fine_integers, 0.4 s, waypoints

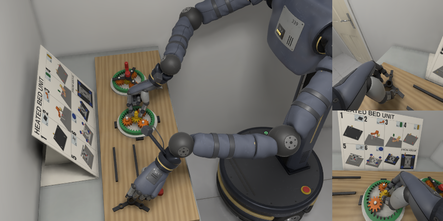R 681 -22 68, 26 39 -88, 84 -55 0, 4, tips 15 32 124, 16 58 125, 6 45 62, -10 42 56, -22 42 51. L 778 282 75, 30 -36 -88, -76 -65 0, 26, tips 15 -18 124, 15 -75 125, 6 -44 74, -10 -40 66, -22 -39 59. Camera 886 908 1096, -22 -64 -73, -94 34 -1
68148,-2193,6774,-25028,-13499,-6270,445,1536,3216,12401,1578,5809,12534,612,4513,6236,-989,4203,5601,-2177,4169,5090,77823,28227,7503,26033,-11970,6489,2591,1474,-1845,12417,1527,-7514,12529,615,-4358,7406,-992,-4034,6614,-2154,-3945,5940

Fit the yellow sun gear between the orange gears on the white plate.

68141,-2251,5972,-25031,-13503,-6285,0,1602,4278,12094,1701,4831,12216,604,4455,6290,-1007,4221,5590,-2114,4123,5115,77820,28218,7502,26031,-11970,6489,2596,1426,-1828,12444,1519,-7452,12542,643,-4363,7445,-968,-4037,6649,-2105,-3969,5949
